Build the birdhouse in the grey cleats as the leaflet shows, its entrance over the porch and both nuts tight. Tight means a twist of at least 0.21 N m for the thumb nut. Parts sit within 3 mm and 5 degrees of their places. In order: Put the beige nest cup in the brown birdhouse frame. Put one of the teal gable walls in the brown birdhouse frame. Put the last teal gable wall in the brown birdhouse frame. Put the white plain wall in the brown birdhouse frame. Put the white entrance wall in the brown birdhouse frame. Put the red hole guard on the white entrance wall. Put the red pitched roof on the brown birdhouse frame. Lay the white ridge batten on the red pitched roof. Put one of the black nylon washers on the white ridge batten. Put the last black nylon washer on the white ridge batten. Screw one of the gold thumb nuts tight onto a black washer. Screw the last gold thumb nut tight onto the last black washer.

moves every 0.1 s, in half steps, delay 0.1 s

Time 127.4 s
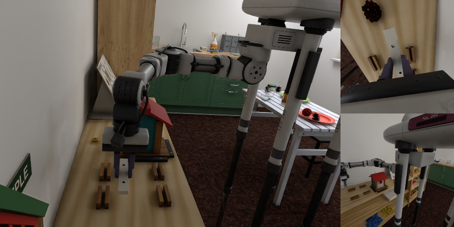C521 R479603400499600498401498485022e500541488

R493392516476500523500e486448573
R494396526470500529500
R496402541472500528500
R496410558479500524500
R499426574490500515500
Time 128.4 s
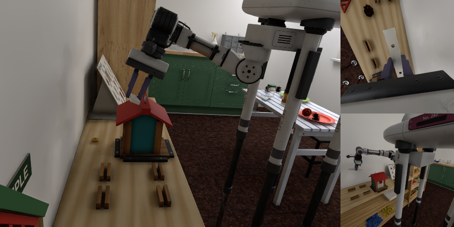C521 R478561433471593476406467488022e501518534

R502492612510502501500
R504494611511500498500
R505498613515500489500
R506500614519502480500e531508561
R509504615522502471500
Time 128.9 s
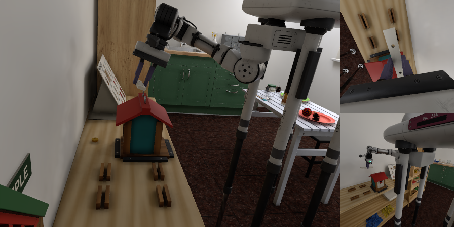C521 R479559463474595486405472486022e510516558

R509510612521500465500
R509520603516500468500
R508532590511500475500
R505536557507498484500
R502536524
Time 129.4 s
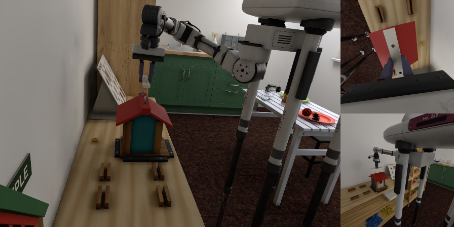C521 R482564491499600500401499484022e518520572

R500534507
R501530502
R500520500
R499510498
R500504500
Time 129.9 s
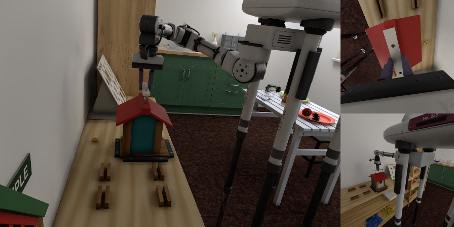C521 R482571492500600501401500483022e518524574

R500502500
hold
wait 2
R502504499497500499500
R503510501
R501510502498500501500
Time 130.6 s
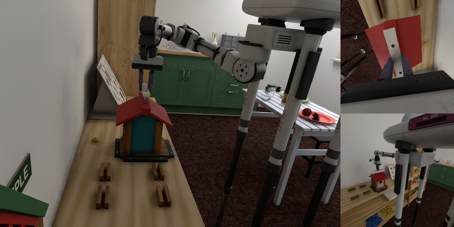C521 R482572492500600500401500483022e518525575

R500508500
R500508500
R500510500
R500512500
R500514500
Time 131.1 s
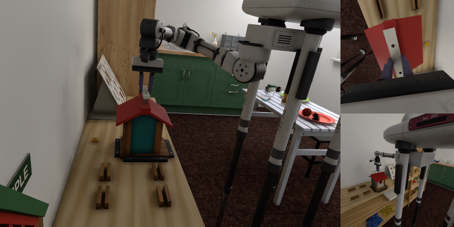C521 R482574492500600499402500483022e519526575

R500516500
R500516500501502497500
hold
hold
hold
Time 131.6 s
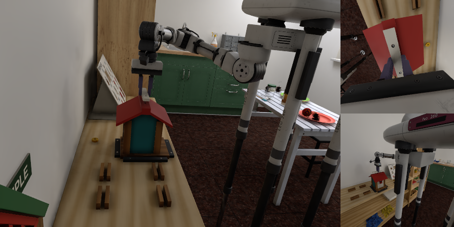C521 R482577492501600499401500483022e518527576

hold
R501512502
R501524502501500502500
R502526499
R502520499
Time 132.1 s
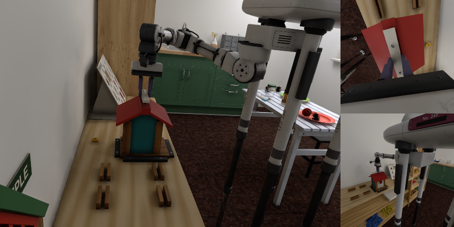C521 R482580492499600499401499483022e518529576

R502512499
hold
hold
R503504501500500500517
hold
hold
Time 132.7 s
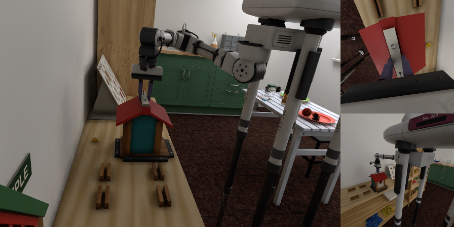C521 R482581492499600500401499483022e518529576

hold
hold
hold
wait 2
R498468501501504502500
R498434504499510505500
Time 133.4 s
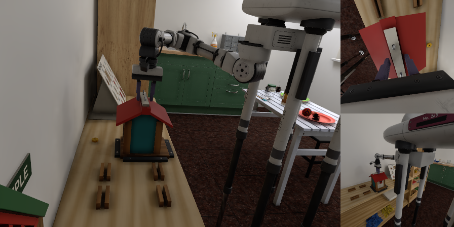C521 R482581492499600500401499484039e518530576

R496410509497516515500
R493400520495522524500
R493402539492526530500
R491414561491528533500
R491442584493532525500
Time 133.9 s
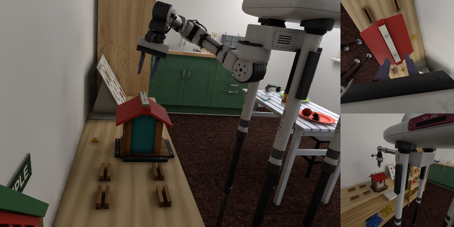C521 R481556499479598497402479503039e527518581

R493472599495536515500
R495502607495540507500
R498522608495544503500e570528550
R499536607494548501500
R498544605494552501500
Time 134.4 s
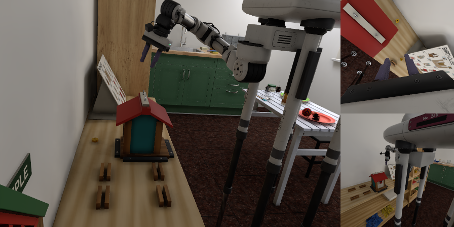C521 R479554526468595502413470540039e548519596

R499546602492556502500
R499544602490558503500
R500544604489562504500
R499544602487564505500
R499544602488564507500
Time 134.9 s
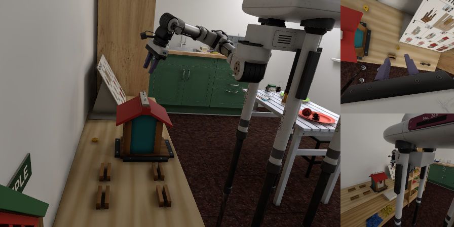C521 R479566555469594511449474582039e566527604

R499544602488564507500
R499544602488562507500
R497544603489560509500
R497544603490558510500e534538506
R499546602490556510500e531544505
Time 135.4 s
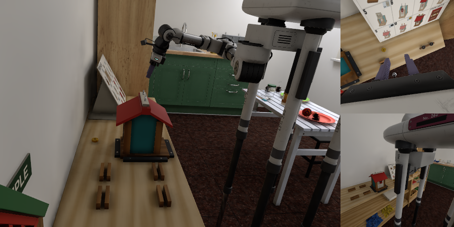C521 R479580586471594519511484598039e580538608

R499546602492552509500
R498546600494548510500
R498550600494544510500
R499554598495540507500
R498562593496534505500
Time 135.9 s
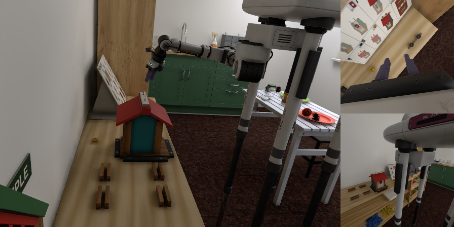C521 R479594614473593525554493584039e585548608

R499568586496530505500
R499578574496528505500
R499584563498524504500
R497582543498520504500
R498574524498516504500
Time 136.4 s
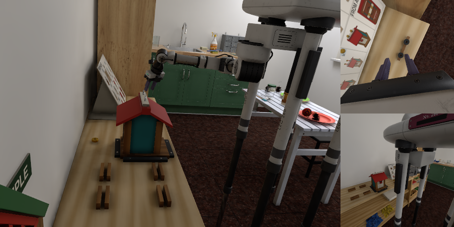C521 R479613632476593528572498569039e584557607

R499554510499508503500
R498534501499502503500
R497518499
R499510498
hold
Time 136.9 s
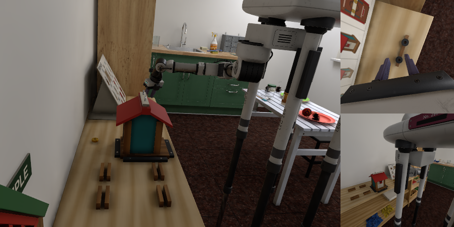C521 R479624634476593528576500565039e583564606

hold
R500500500
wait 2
R503518498
R506536499
R504540500
R503534501503502501500
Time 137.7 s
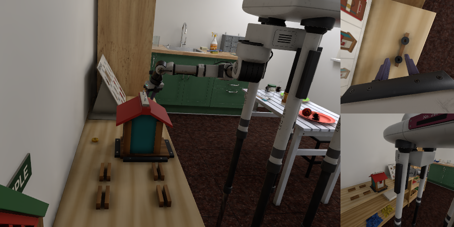C521 R480628634476593528576500565039e584566605

R500522500
R500508500500500500500
R500500500
hold
R500498500500500500460
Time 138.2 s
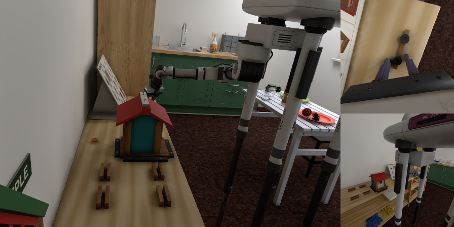C521 R480633634476593529576500565039e584569605

hold
hold
hold
hold
hold
hold
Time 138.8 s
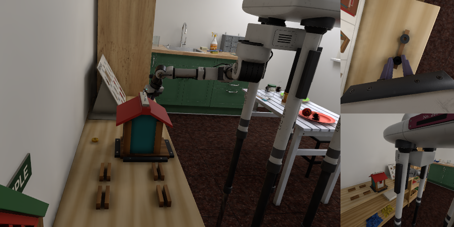C521 R480633634476593529576500565022e584568605

hold
R501472497500498500500
R500442493500496500500
R500422477500492500500
R500416456500490500500
R499418438500488500500
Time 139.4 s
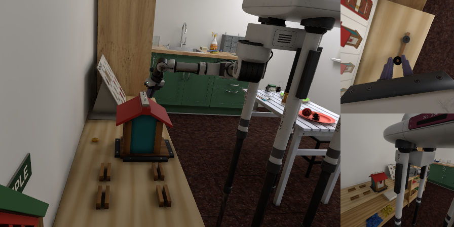C521 R480620630474592528573500568022e585563606

R499426427501486497500
R500434417501484497500
R499442410499482498500
R501450405498480497500
R500454403500478496500
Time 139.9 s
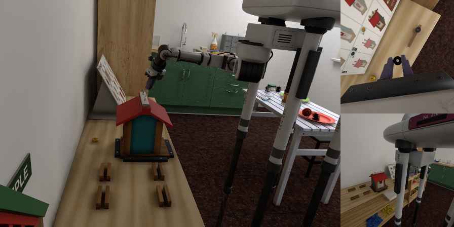C521 R480601609471593524563499578022e587554608

R499456402500476496500
R500458401500474496500e469482499
R500460401501474495500
R500460401501472495500
R500460401500470496500
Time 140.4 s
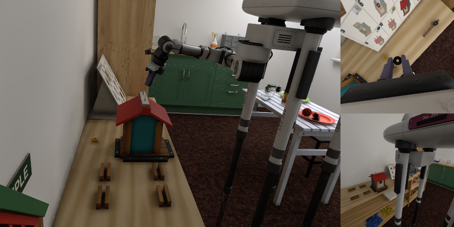C521 R480589582470594519543495590022e580547608

R501460402501470497500
R500460403501472497500
R499460402501472497500
R500460401501472497500
R501460402499474498500
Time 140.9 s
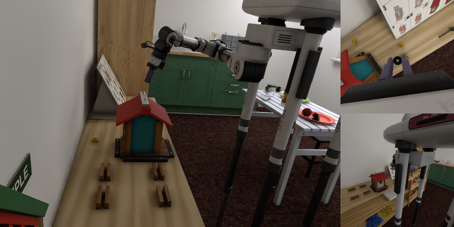C521 R479578554469594511516494598022e568539606

R501460402497476499500
R499460402497478499500
R499460399496480500500
R499464399492482502500e435484468
R499470399491484505500e436490465
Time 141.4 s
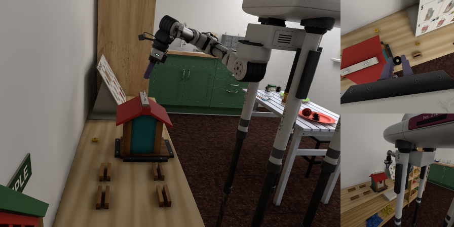C521 R479567527468595502495496600022e550531600

R499476399494486506500
R500494408496490505500
R500510424498492504500
R499524454498494504500
R499530482498496501500
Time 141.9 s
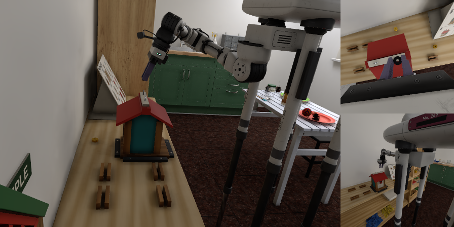C521 R479565503464593495485499599022e534527590

R501530497
R500528500
R500520500
R500512500
hold
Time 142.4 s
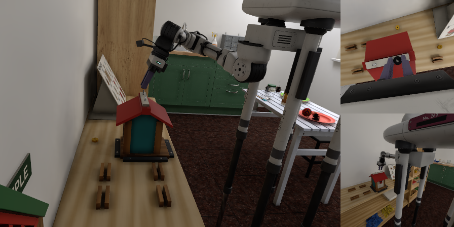C521 R479572502464593494484500599022e532531589

hold
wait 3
R501504502
R503508501
R503508501
R500506500
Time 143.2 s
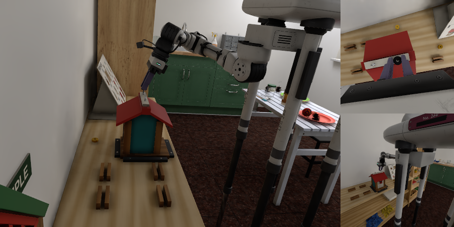C521 R479573502464593494484500599022e532531590

R500508500
R500508500
R500508500
R501510502
hold
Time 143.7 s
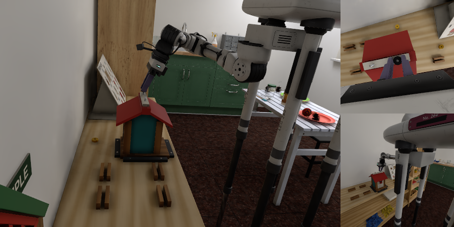C521 R479575502463593494484500599022e533532590

hold
hold
R500506500
R500510500
R502512499
R502512499499498503500
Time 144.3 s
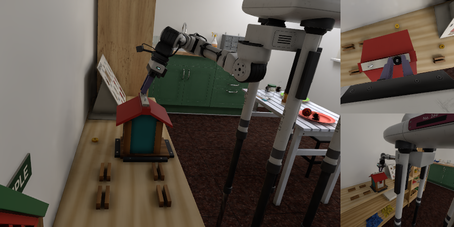C521 R479577502464593494484500599022e532533590

hold
R501502502500500500500
hold
hold
R500500500500500500515
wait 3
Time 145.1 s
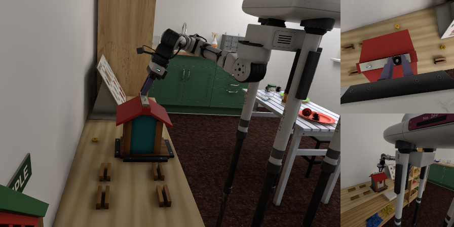C521 R479578502462592494483500599022e533534590

hold
hold
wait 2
R500470500
R501440502500500500503
R501422513501504497500
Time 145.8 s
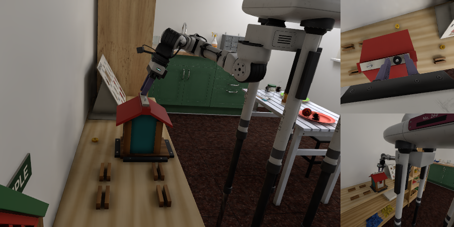C521 R479576502463592494483500599037e533533590

R498422529501508495500
R499446554502508496500
R499478574504510495500e544506532
R497506594504512495500
R496524604506514494500
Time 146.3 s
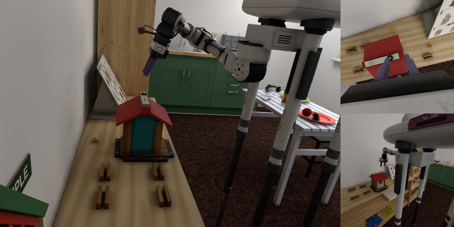C521 R479560516466594498491499600040e543528596

R498532608507516496500
R498532608506518499500
R497532606504520500500
R497532606503522501500
R497532606503524501500
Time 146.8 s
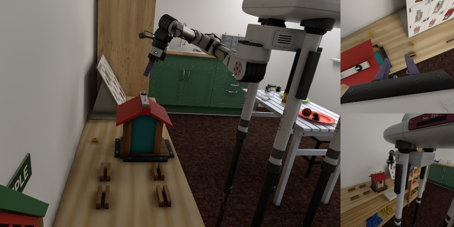C521 R479568542468595507505495600040e557533603

R497532606501526502500
R497532606502526503500
R495530607502528503500
R495530607499528503500
R497532606500528504500
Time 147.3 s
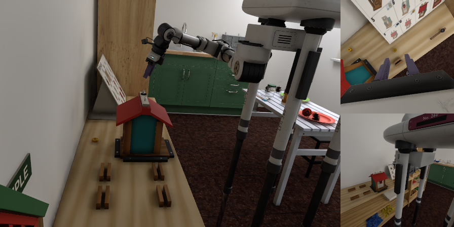C521 R478577572470594515529494595040e573539607

R497532606500528504500e533530504
R497532606500526504500
R496532604499526505500
R497530606500526504500
R497530606500522504500
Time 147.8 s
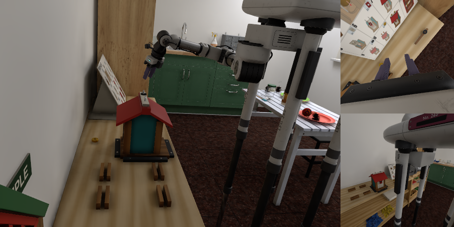C521 R477587604471593522555497584040e582547608

R495530607503520505500
R495532607502520503500
R496532604500518504500
R496536601499514503500
R497544599498512501500
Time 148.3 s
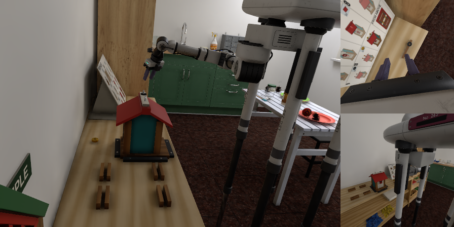C521 R476595630473592528568498573040e583551608

R497564583497512499500
R496582560497510499500
R495588535498508501500
R496586514
R498566501501502502500
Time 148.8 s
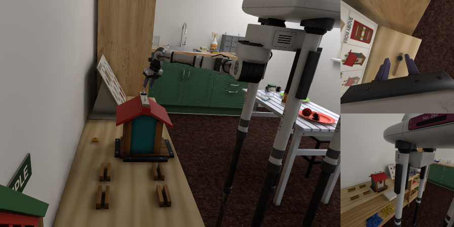C521 R476613650476593528575500566040e577559607

R499542498
R499522498
R499512498
R500506500
hold
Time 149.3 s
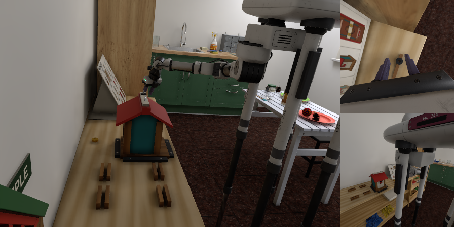C521 R476624650476593528576500565040e577564606

hold
hold
R504512495
R508522493
R508528493
R502526496
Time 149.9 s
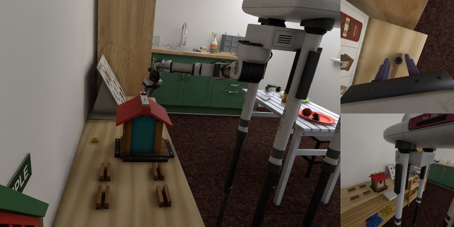C521 R477627649476593528576500565040e578566605

R502526499
R500524500
R500514500
hold
hold
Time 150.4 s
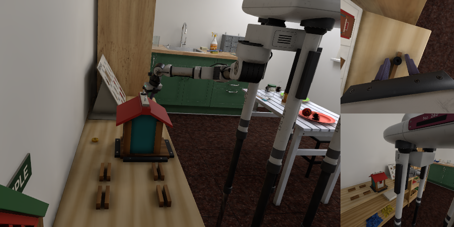C521 R477633649476593528576500565040e578569605

R500500500500500500460
hold
hold
hold
hold
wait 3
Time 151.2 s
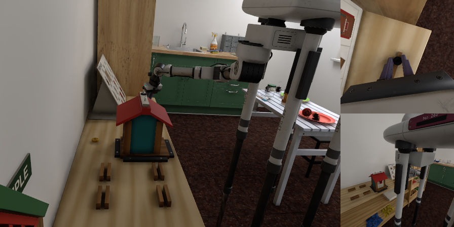C521 R477633649476593528576500565023e578569605

hold
hold
R501468497500498500500
R500436493502496499500
R502414476502492499500
R503410457502490499500
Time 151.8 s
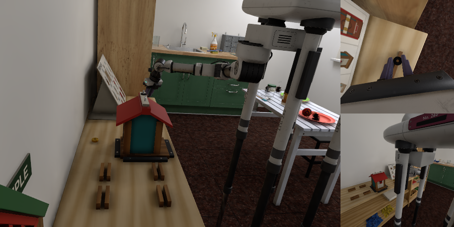C521 R477624647475593529574499567022e579565606

R503414438504488500500
R502424423504486500500
R502434411503484498500
R504444403500484496500e506476503
R505454398499482494500e501484502
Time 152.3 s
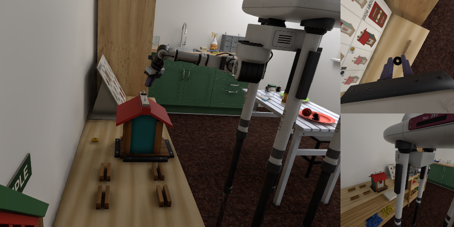C521 R478603627472592529565496576022e585555608

R504460396499478494500
R503464394500476496500
R504466391500476496500
R504466391499474494500
R504468391500470493500
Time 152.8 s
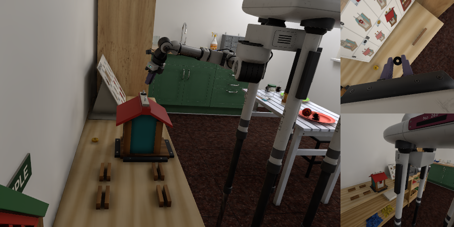C521 R479591596471593522546493589022e583549608

R503468390501470495500
R502466392501470495500
R502468392500468496500
R504466391500468496500
R505466393501468497500
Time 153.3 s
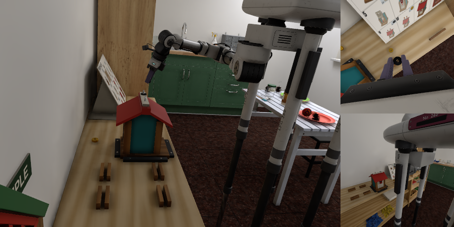C521 R480583569469594515521491597022e575543608

R503466394501468497500
R502468392501470497500
R504468391501472497500e432482482
R505466393499472498500e430480476
R505466393497474499500e430476471
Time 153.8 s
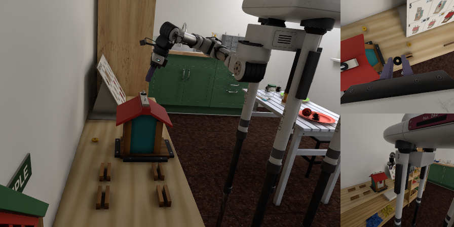C521 R481573540468595507492490599022e559536604

R503466394497476499500
R502468392495478499500
R504470391493480500500
R504472391489482502500
R503476390488484503500
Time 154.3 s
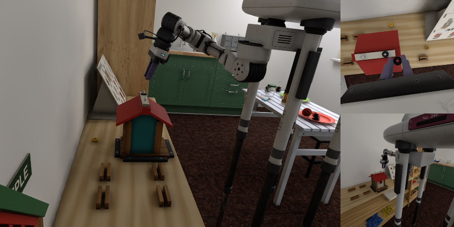C521 R482564510468595497471494596022e539529594

R503484390489484504500
R504502399491486505500
R502520416495490503500e447506452
R501530446497494502500
R500536477498496501500
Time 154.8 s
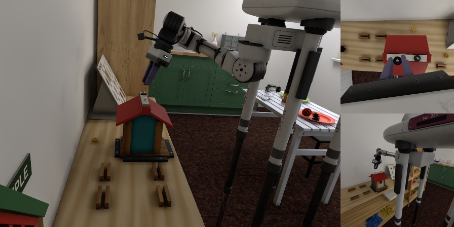C521 R482564483467593486460499592022e522526580

R501534495
R502530499
R500522500
R498512501
hold
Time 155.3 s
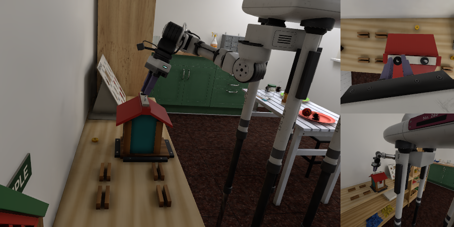C521 R483572482466593485459500591022e520530579

hold
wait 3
R503502501
R503504501
R501506502
R501506502
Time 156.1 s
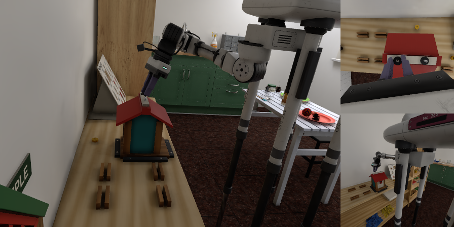C521 R483573482466593485459500591022e521531579

R500506500
R502508499
R502508499
R500508500
R501508502
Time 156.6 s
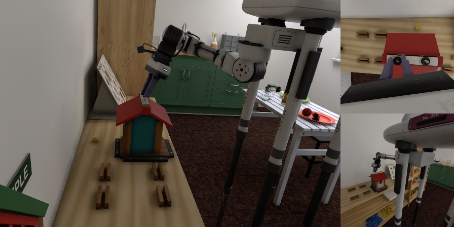C521 R483574482466593485459500591022e521531579

hold
R501502502500500500500
hold
hold
R501504502
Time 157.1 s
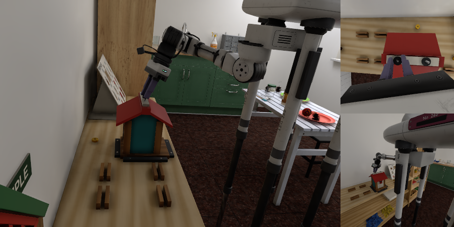C521 R483575482466593484459500591022e521532579

R501510502
R501512502500498500500
R500512500
hold
hold
